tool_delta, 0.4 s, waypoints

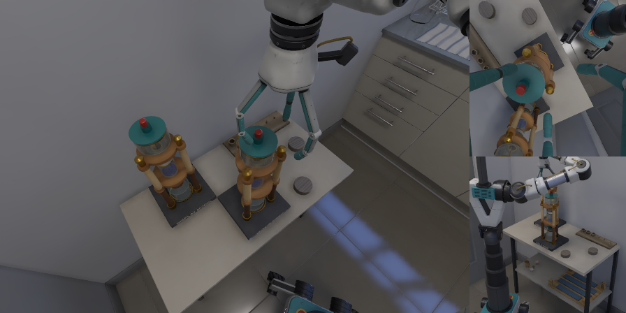R 72 357 287, 2 100 2, -40 3 -92, 100, tips 0 -58 199, 48 28 200, -48 28 200. Base. Camera 835, -3 83 56, 100 4 0

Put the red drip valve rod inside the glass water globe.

R565543492500501500510t500496500i505503500m495503500 B500500500
